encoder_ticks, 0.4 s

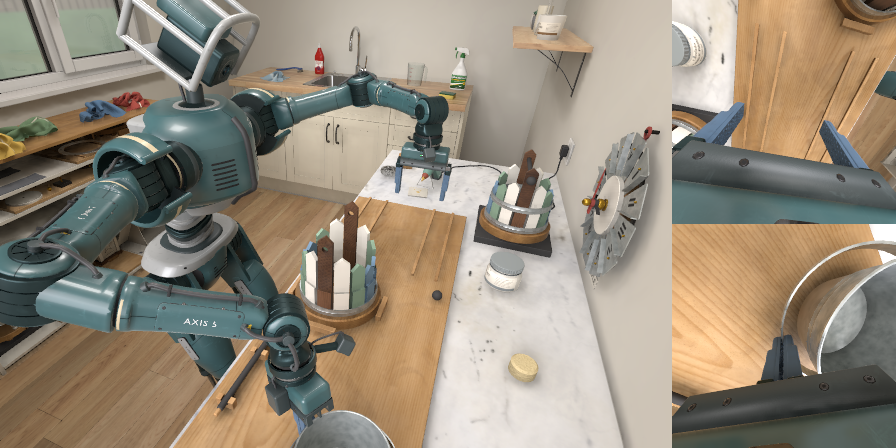R joints 105 67 -121 100 82 -66 -25, 479 -399 907, 18 -10 -98, 85 -49 21, 2. L joints 107 37 -101 83 104 -92 -45, 526 203 1057, 0 0 -100, -100 0 0, 104. Torso joints 401. Base. Camera 637 -705 1501, -30 80 -53, 93 36 2
3244,2806,667,3183,2976,1293,1764,2,3271,2470,903,2991,3228,1005,1535,104,401,0,0,2048

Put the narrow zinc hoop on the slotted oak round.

3324,2832,703,3216,3016,1190,1743,0,3270,2470,903,2991,3228,1006,1535,104,402,0,0,2048
